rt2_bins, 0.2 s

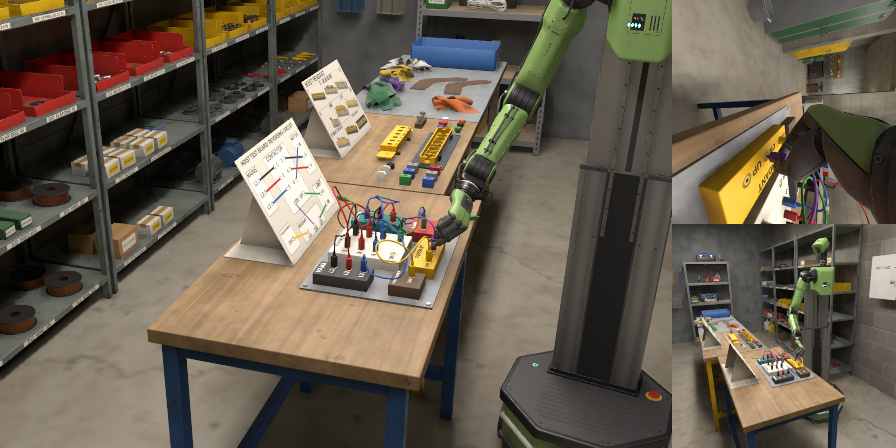R 451 -377 867, 37 -60 -71, 85 53 0, 1, tips 15 34 124, 16 56 125, 7 44 65, -10 41 56. Base. Camera 2150 201 1676, -82 -41 -40, -46 89 1

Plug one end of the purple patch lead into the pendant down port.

0 127 128 127 123 128 132 254 128 133 125 129 124 125 128 129 127 128 129 128 128 128 128
